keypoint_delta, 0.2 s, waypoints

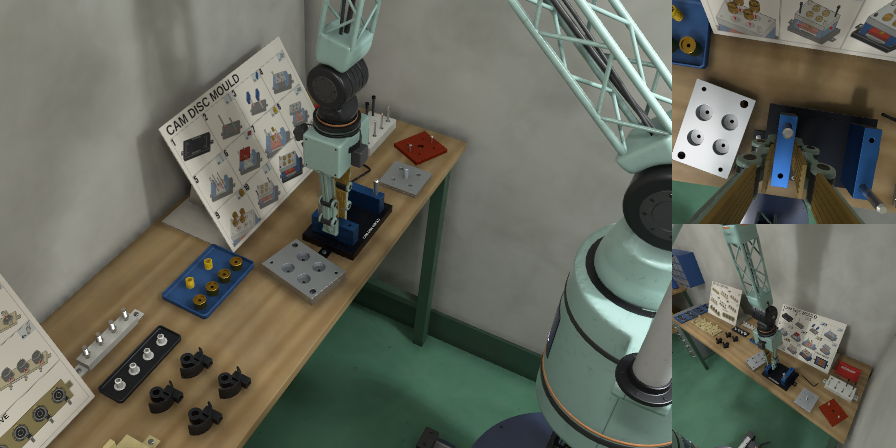R 9 1059 1158, -1 100 0, 49 0 87, 23. Camera 1122, 1 68 73, 100 -1 0

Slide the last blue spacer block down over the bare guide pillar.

R500500498495500492505500509
